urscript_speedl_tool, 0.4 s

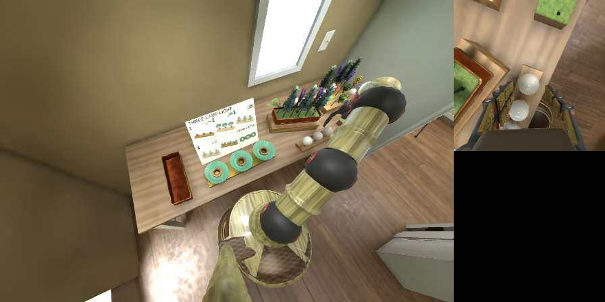R 671 774 592, 1 100 1, 75 0 -66, 71. Base. Camera 902, 0 88 47, 100 0 0

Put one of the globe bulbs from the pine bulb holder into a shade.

speedl(in_tool([0.002, -0.001, 0.002, 0.01, -0.01, -0.61]), a=5)
rq_move(118)
set_base([0.000, 0.000, 0.000])
